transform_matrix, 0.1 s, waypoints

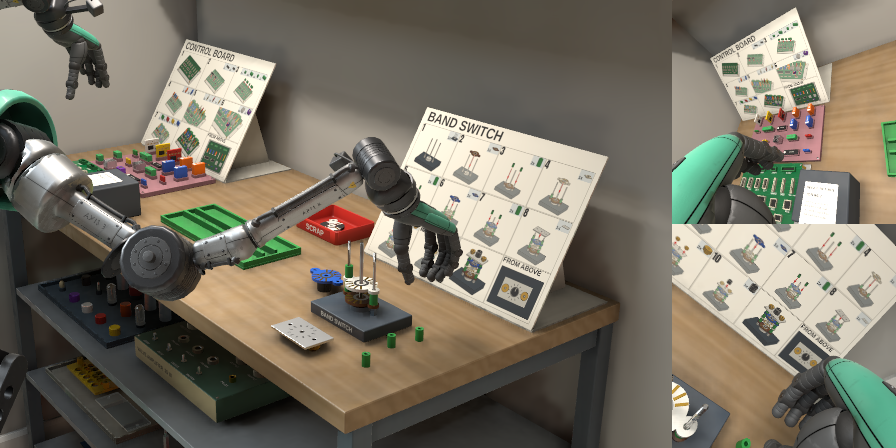R 231 -801 953, 0 0 -100, 84 -54 0, 20, tips 15 29 124, 21 64 125, 4 64 125, -13 65 122, -28 67 109. L 506 -67 1128, 0 0 -100, -100 0 0, 96, tips 15 12 123, 21 -106 124, 4 -106 125, -13 -107 122, -28 -104 102. Base. Camera -1091 -1107 1525, 89 30 -34, 32 -95 1
right matrix: 0.542 0.840 0.000 0.231 0.840 -0.542 0.004 -0.801 0.004 -0.002 -1.000 0.953; gripper: 0.020; thumb: 0.015 0.029 0.124; index: 0.021 0.064 0.125; middle: 0.004 0.064 0.125; ring: -0.013 0.065 0.122; little: -0.028 0.067 0.109
left matrix: 0.001 -1.000 0.000 0.506 -1.000 -0.001 0.000 -0.067 0.000 0.000 -1.000 1.128; gripper: 0.096; thumb: 0.015 0.012 0.123; index: 0.021 -0.106 0.124; middle: 0.004 -0.106 0.125; ring: -0.013 -0.107 0.122; little: -0.028 -0.104 0.102
base: 0.000 0.000 0.000

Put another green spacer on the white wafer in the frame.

right matrix: 0.500 0.866 0.000 0.228 0.866 -0.500 -0.003 -0.807 -0.003 0.002 -1.000 0.930; gripper: 0.019
left matrix: 0.000 -1.000 0.000 0.506 -1.000 0.000 0.000 -0.067 0.000 0.000 -1.000 1.128
